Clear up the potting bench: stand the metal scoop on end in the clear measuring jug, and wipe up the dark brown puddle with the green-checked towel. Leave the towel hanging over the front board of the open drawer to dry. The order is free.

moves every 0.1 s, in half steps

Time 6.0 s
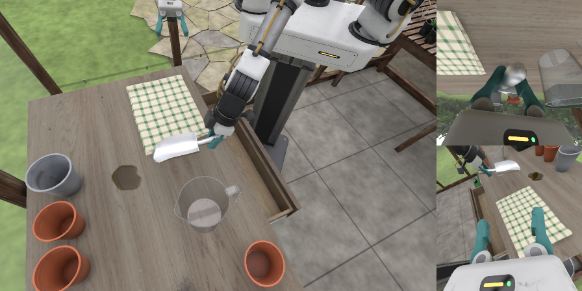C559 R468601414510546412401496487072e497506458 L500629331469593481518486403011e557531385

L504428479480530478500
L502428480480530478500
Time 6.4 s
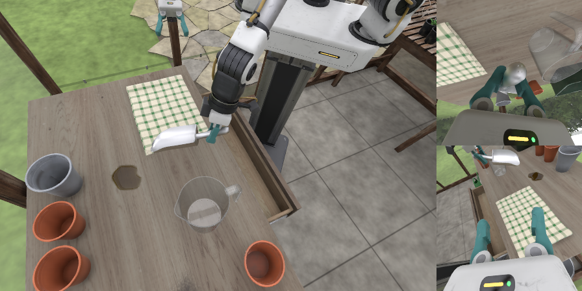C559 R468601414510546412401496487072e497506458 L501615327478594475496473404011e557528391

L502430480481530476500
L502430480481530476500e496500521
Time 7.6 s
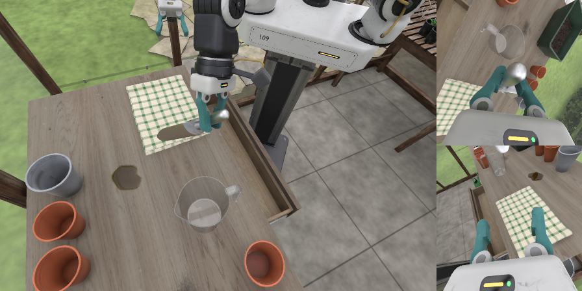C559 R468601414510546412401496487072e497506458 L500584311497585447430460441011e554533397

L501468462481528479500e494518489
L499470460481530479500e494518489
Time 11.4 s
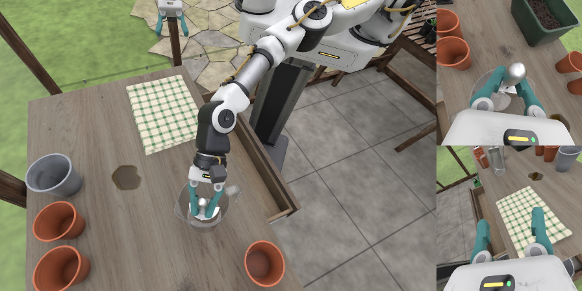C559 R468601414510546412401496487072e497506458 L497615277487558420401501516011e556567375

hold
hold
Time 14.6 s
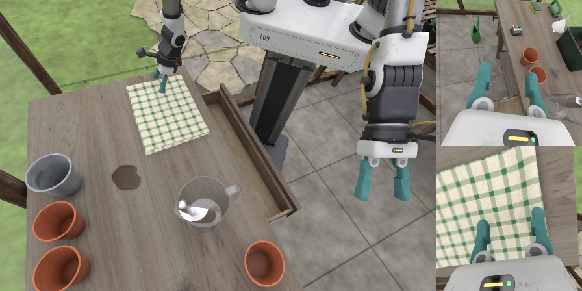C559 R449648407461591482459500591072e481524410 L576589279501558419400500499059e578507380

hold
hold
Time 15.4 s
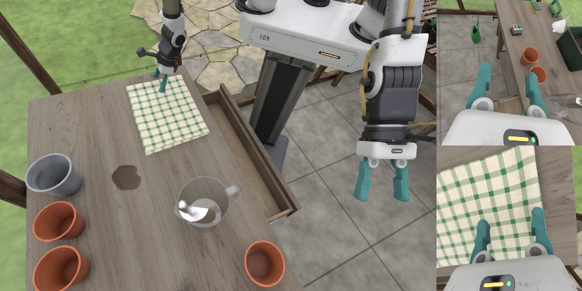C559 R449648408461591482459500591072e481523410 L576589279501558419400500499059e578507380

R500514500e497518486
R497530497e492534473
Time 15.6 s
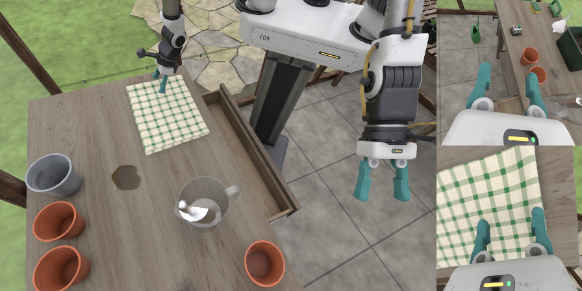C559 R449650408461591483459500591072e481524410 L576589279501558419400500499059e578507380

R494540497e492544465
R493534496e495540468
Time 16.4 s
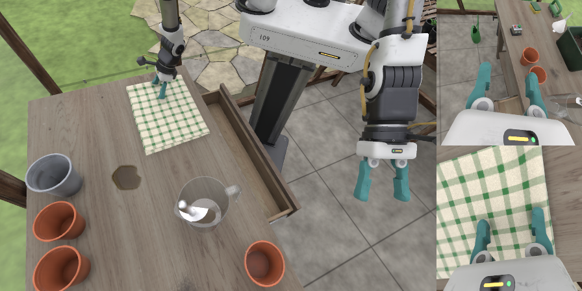C559 R448656407461591482459500591072e479532404 L576589279501558419400500499059e578507380

hold
R503500500
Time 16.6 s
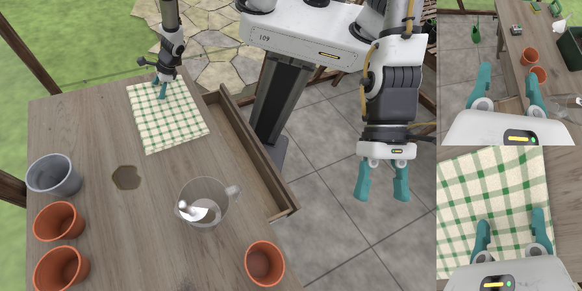C559 R448656407461591483459500591072e479532404 L576589279501558419400500499059e578507380

R501502501
hold
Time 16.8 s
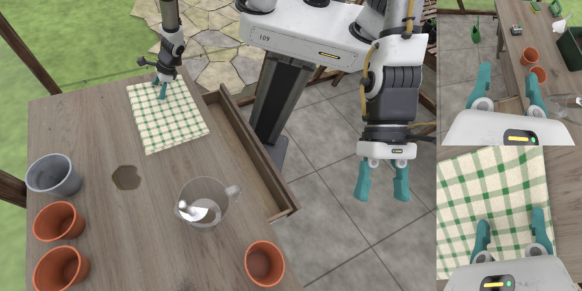C559 R448656407461591483459500591072e479533404 L576589279501558419400500499059e578507380

hold
hold
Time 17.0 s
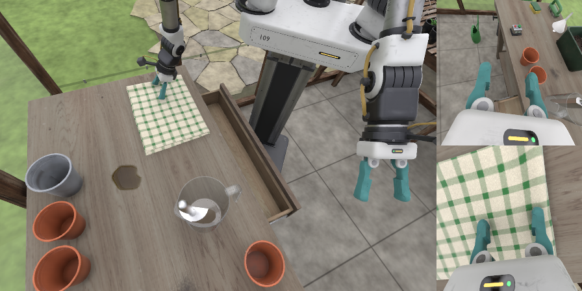C559 R448656407461590483459500591072e479533404 L576589279501558419400500499059e578507380

hold
R503500500500500500490
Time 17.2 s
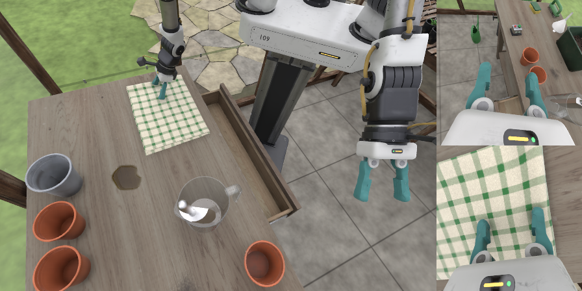C559 R448656407461591483459500591072e479533404 L576589279501558419400500499059e578507380

R503502500500500500490
R501502501500500500490
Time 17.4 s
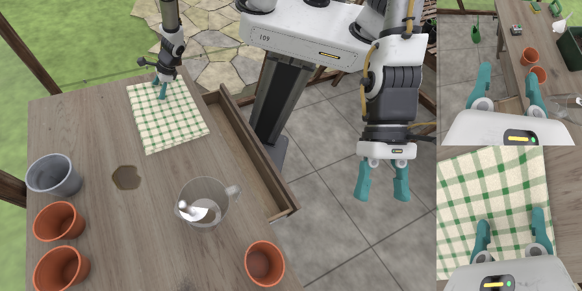C559 R448656407461590483459500591071e479533404 L576589279501558419400500499059e578507380

hold
R501502501499500499490
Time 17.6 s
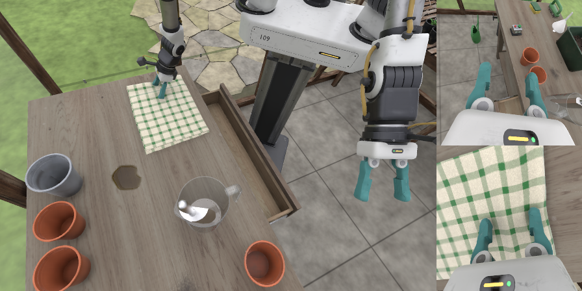C559 R448656407461590483459500591059e479533404 L577589279501558419400500499059e578507380

R503502500499500499490
R503502500500500500490
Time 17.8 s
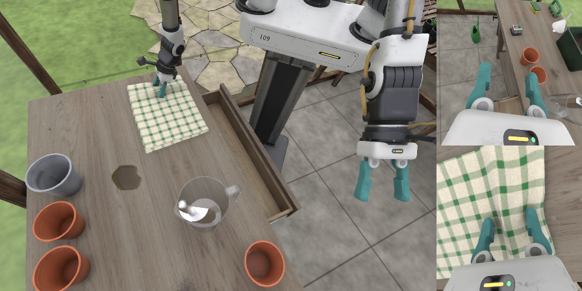C559 R448656407461590482459500591049e479532404 L576589279501558419400500499059e578507380

R503504500500500500490
R501504501500500500490
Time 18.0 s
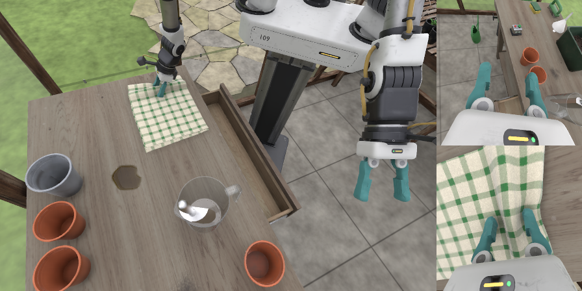C559 R448656407461590483459500591039e480532404 L576589279501558419400500499059e578507380

R501502501499500499490
R501502501499500499490
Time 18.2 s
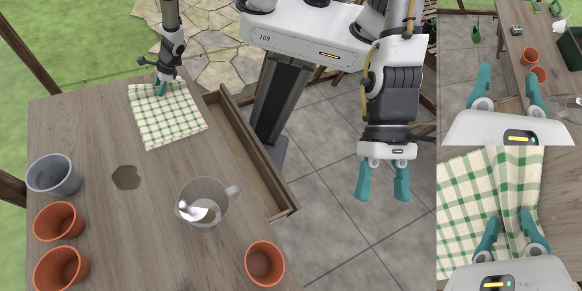C559 R448656407461590483459500591030e479532404 L576589278501558419400500499059e578507380

R503502500499500499490
R503502500500500500490
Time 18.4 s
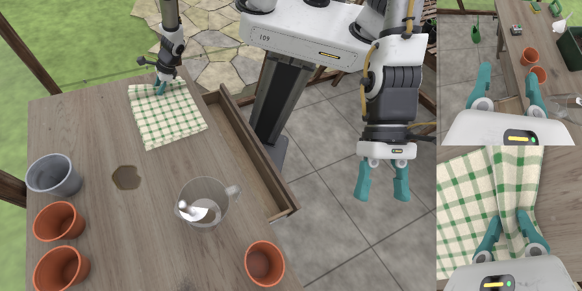C559 R448656407461591482459500591020e479532404 L576589279501558419400500499059e578507380

R503502500500500500490
R503502500500500500490
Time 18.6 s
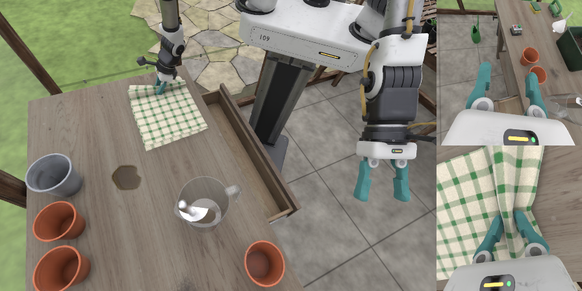C559 R448656407461591483459500591012e480532404 L576589279501558419400500499059e578507380

R503500500500500500492
hold
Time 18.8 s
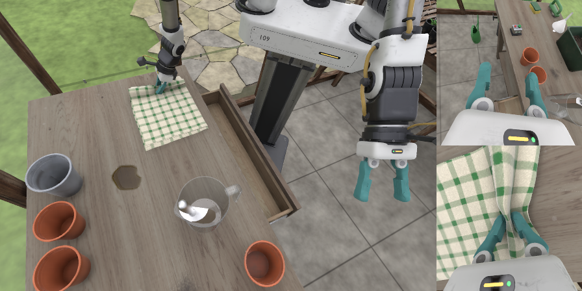C559 R448656407461591483459500591007e479532404 L576589278501558419400500499059e578507380

R501500501500500500495
R501502501
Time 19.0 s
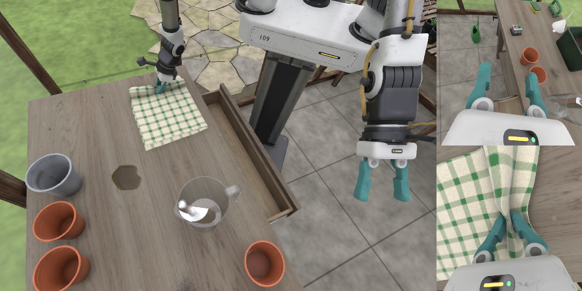C559 R448656407461591483459500591004e480532404 L576589279501558419400500499059e578507380

hold
hold
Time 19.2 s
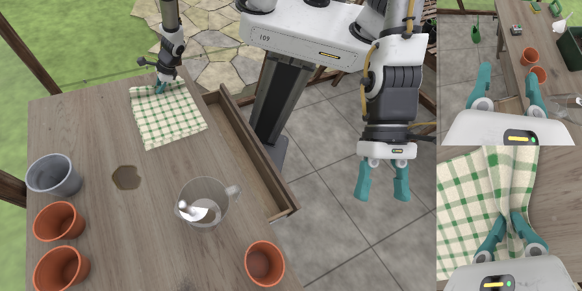C559 R448656407461591483459500591004e479532404 L576589279501558419400500499059e578507380

hold
hold
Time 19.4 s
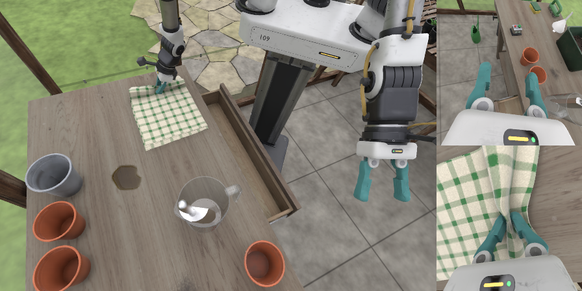C559 R448656407461591483459500591004e479532404 L576589279501558419400500499059e578507380

hold
R501470493e517476491
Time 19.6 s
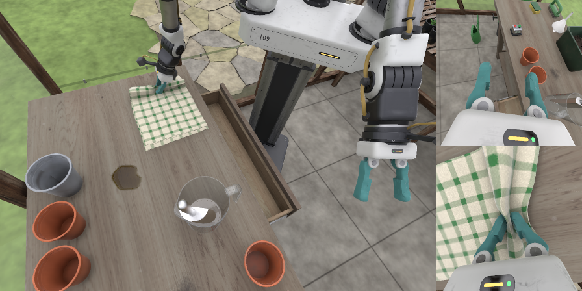C559 R448656407461591483459500591004e479532404 L576589279501558419400500499059e578507380

R500438486e534446494
R497408472
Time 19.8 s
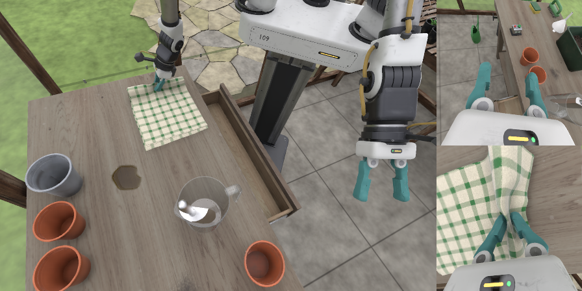C559 R447649405461591483459500591004e482528403 L576589279501558419400501499059e578507380

R495396465500498500500
R493392452499496501500
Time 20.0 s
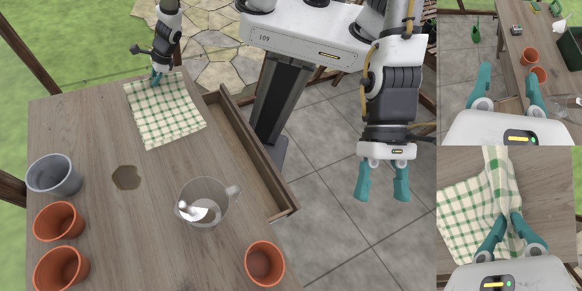C559 R447639401461591482458500591004e488519404 L576589278501558419400500499059e578507380

R492396442497494503500
R489402434497492503500
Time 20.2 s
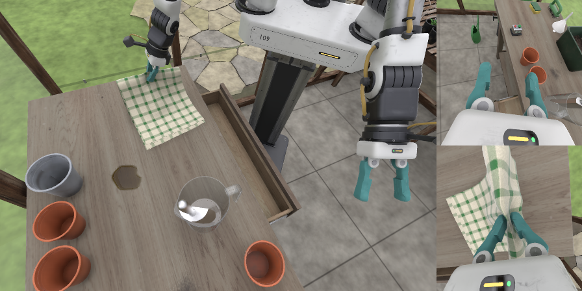C559 R446629395461590481456500590004e493511407 L576589279501558419400500499059e578507380

R487404430497490503500
R486406425497490506500
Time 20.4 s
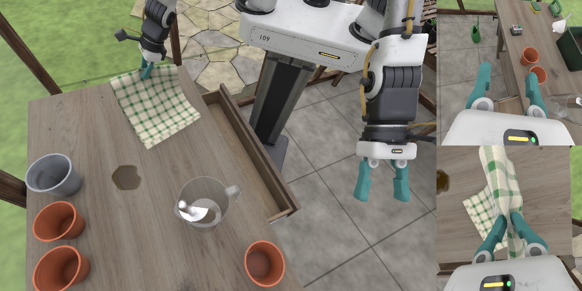C559 R444620388461589479453500588004e498505411 L576589278501558419400500499059e578507380

R486410423497488506500
R484420415497488506500
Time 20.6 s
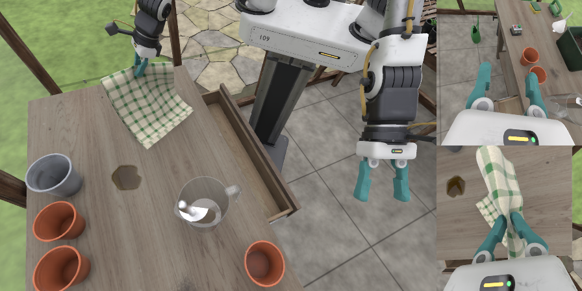C559 R443612380460589477450500587004e502502414 L576589279501558419400500499059e578507380

R480434408494488506500
R475462399494488506500
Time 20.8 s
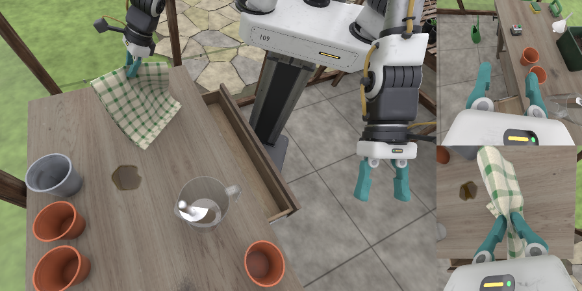C559 R441606371459587474447500585004e502501416 L576589279501558419400500499059e578507380

R471490395494488506500
R471524395496488507500
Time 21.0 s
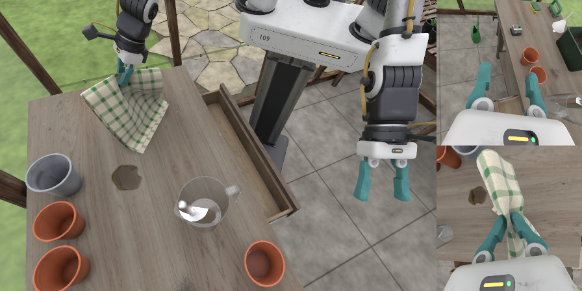C559 R437606361459587471444500583004e500503414 L576589279501558419400500499059e578507380

R471548400496490507500
R474568411496490507500
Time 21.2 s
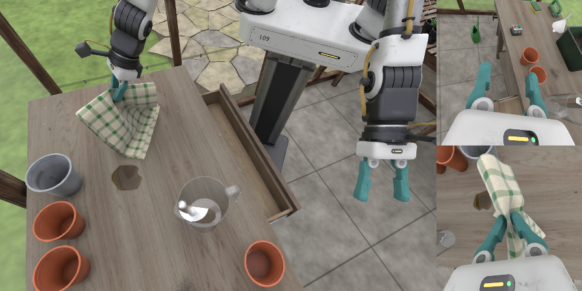C559 R434612351458586470441500581004e497509407 L576589278501558419400500499059e578507380

R474576420494492506500
R474582426494492506500
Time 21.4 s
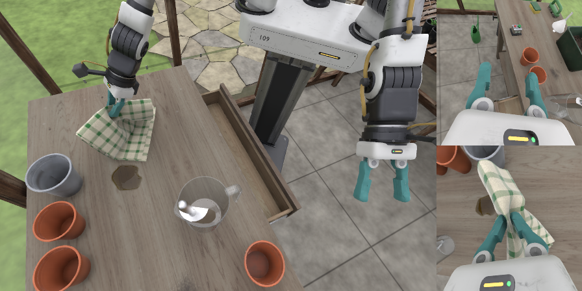C559 R432619343458585467439500579004e493516400 L576589278501558419400500499059e578507380

R477584426494494506500
R484584430497494506500
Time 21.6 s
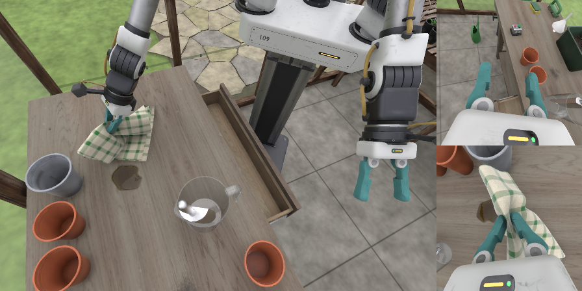C559 R429628336457584465438501578004e491525394 L576589279501558419400500499059e578507380

R493582435497494506500
R502574446
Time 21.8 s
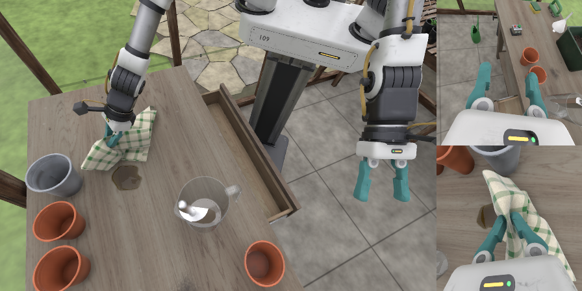C559 R428636330457583464436500577004e489534390 L576589278501558419400500499059e578507380

R510566455497496503500
R519562463
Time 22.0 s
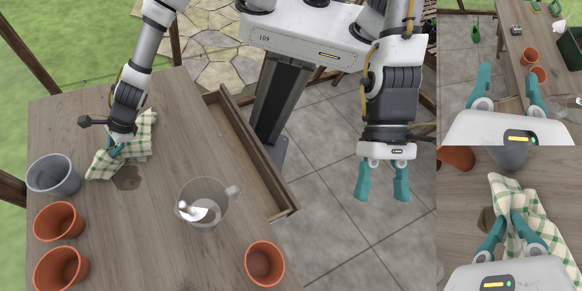C559 R429642325457583464436500577004e490542386 L576589278501558419400500499059e578507380

R523560467
R525556471
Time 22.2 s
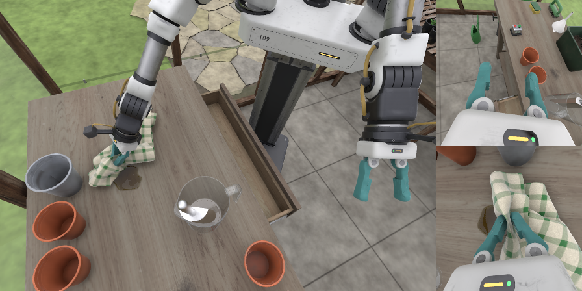C559 R431648322457582464436500577004e491548384 L576589279501558419400500499059e578507380

R524548475
R517530485
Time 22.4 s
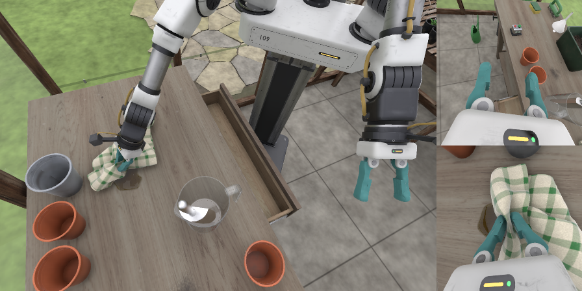C559 R433652320457582463436500577004e492553382 L576589279501558419400500499059e578507380

hold
hold
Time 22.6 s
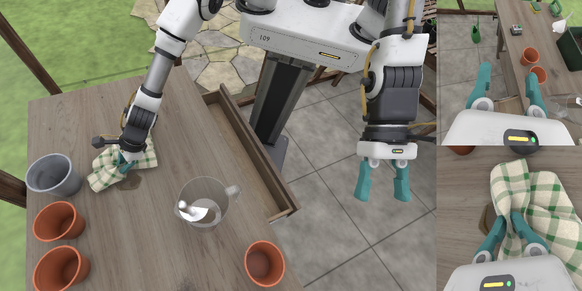C559 R434652319456582463436500577004e493555381 L577589279501558419400500499059e578507380

hold
hold
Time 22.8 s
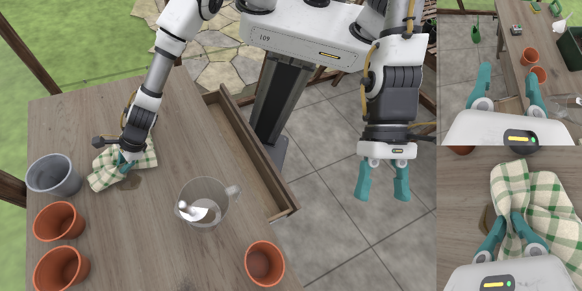C559 R433653319456582463436500577004e493555381 L576589279501558419400500499059e578507380

R501502499
R501502487
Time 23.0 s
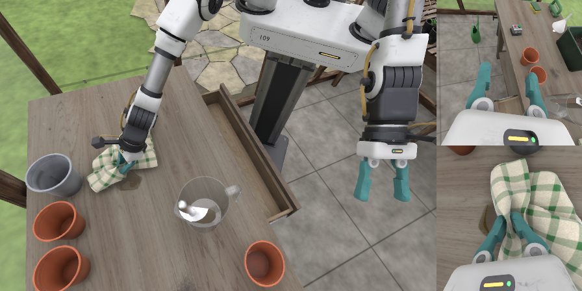C559 R433653319456582463436500577004e493555381 L576589279501558419400500499059e578507380

R504502476
R509502464
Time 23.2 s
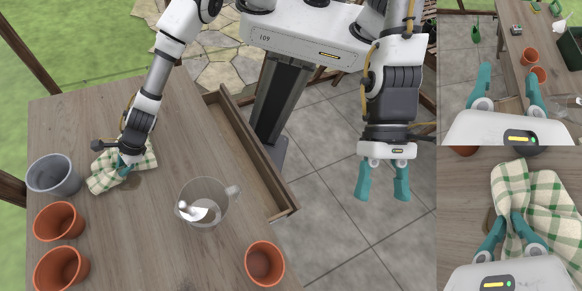C559 R434653316456582464436500577004e493557381 L576589279501558419400500499059e578507380

R518502461
R526502458
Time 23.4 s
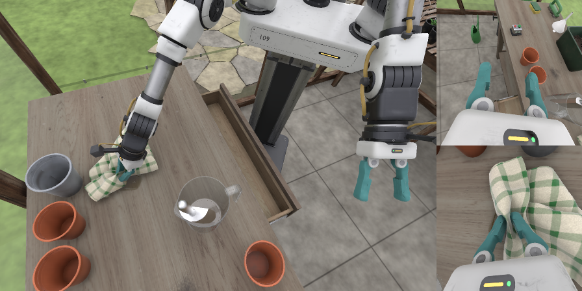C559 R435653312456582464436500577004e493560381 L576589279501558419400500499059e578507380

R532502458
R537502458
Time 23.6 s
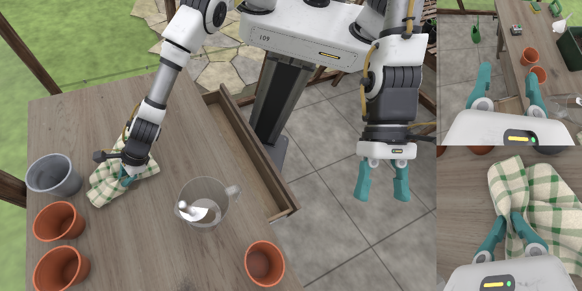C559 R438653308456582464436500577004e495562380 L576589279501558419400500499059e578507380

R539502460
R542502465
